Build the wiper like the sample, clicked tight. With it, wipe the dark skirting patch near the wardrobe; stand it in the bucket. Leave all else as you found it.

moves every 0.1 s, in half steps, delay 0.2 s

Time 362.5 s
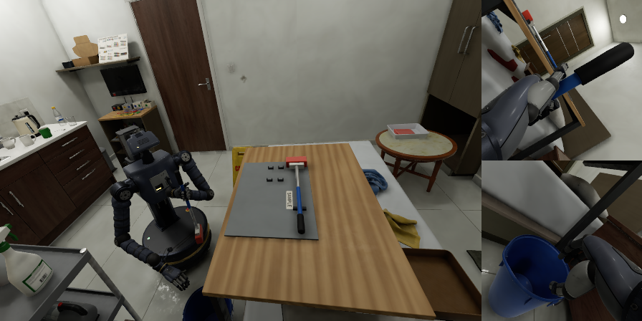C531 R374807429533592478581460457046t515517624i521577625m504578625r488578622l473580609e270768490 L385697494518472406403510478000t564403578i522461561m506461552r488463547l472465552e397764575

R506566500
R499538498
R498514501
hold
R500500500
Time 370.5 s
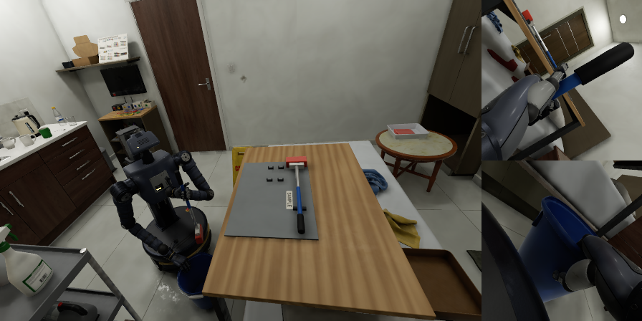C531 R356848483533592480585461464000t517537624i521552625m504550624r488548622l473551609e260767527 L385697494518472406403511478000t564403578i522461561m506461552r488463547l472465552e397764575

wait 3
R500500500497500499500t499530486i498482492m501497499r501495497l500498499
Rt500503499i500498499m500499500r500499500l500499500
Rt500499500i500501500m500501500r500501500l500501500
R498500501499500498500t500498500i499503500m499503500r500503500l499503500
Rt500498500i500504500m500505500r500504500l499503500
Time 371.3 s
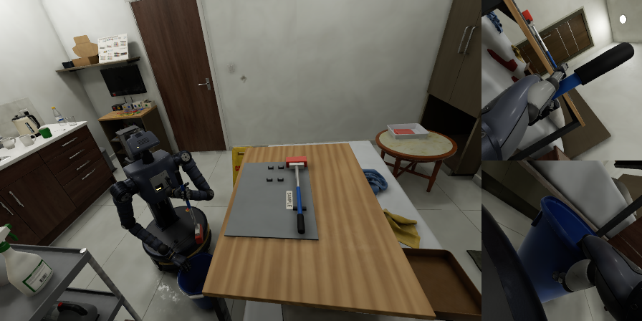C531 R356848483533592480585462464002t517534624i522552625m504550624r488549622l473551610e260767527 L385697494518472406403510478000t564403578i522461561m506461552r488463547l472465552e397764575

Rt499495499i500509499m500510500r500510500l500508500
Rt499487500i500518499m500517501r500520500l499518500
Rt499484500i500520500m500520501r500522500l500521500
Rt499490501i500513501l500514500
Rt499496500r500507499l501509499
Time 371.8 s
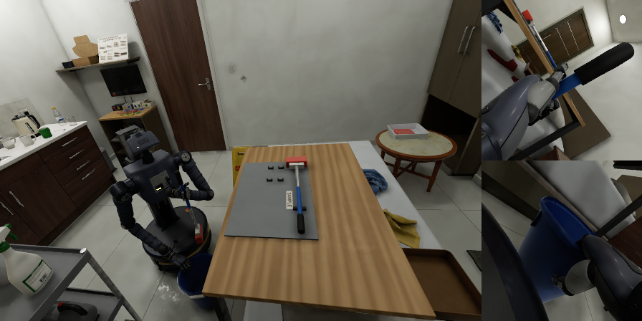C531 R356848483533592480585461464027t516524624i521567625m503565625r487566622l472566610e259767526 L385697494518472406403511478000t564403578i522461561m506461552r488463547l472465552e397764575

hold
Rr500501500
Rl500501500
hold
R500492500
R496474501
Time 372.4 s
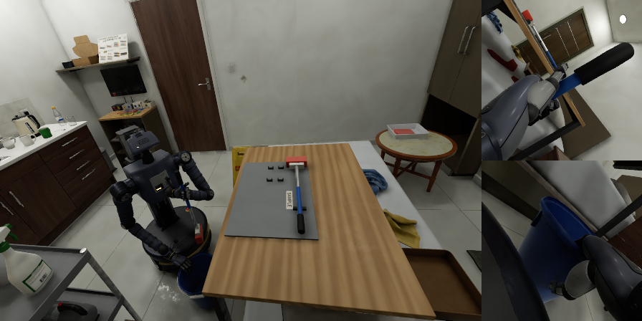C531 R356848483533592480585461464044t515517624i521576626m503576625r487577622l473579609e259767526 L385697494518472406403511478000t564403578i522461561m506461552r488463547l472465552e397764575

R493448505 L497502492500504500500
R490418508 L495508474500514500500
R487400505 L492514456502524499500
R484394497 L489518440502532499500
R477400483 L485522431500536500500
